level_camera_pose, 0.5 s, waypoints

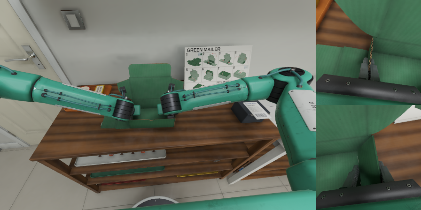R 61 485 437, 6 82 57, 99 -11 4, 50. L -142 495 449, -5 76 65, 100 3 5, 3. Base. Head -5 45. Camera 526, 0 71 71, 100 0 0
R515621359506582557599489504050 L464624362495576565600503505003 B500500500 E500500

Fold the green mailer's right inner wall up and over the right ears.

R518623362502582557600495504016 L464625362493575566600505504000
